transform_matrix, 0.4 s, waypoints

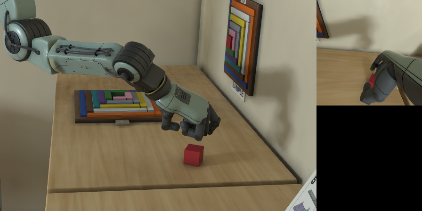R 645 178 60, -21 39 -90, 89 45 -1, 29, tips 22 23 129, 22 90 131, 8 52 90, -13 48 80. Base. Camera 1295 -821 542, -57 75 -33, 79 61 5
matrix: -0.405 0.891 -0.207 0.645 0.803 0.454 0.385 0.178 0.437 -0.010 -0.899 0.060; gripper: 0.029; thumb: 0.022 0.023 0.129; index: 0.022 0.090 0.131; middle: 0.008 0.052 0.090; ring: -0.013 0.048 0.080
base: 0.000 0.000 0.000

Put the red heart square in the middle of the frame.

matrix: -0.281 0.940 -0.192 0.677 0.773 0.340 0.536 0.157 0.569 0.002 -0.822 0.042; gripper: 0.030; thumb: 0.022 0.022 0.128; ring: -0.013 0.049 0.080
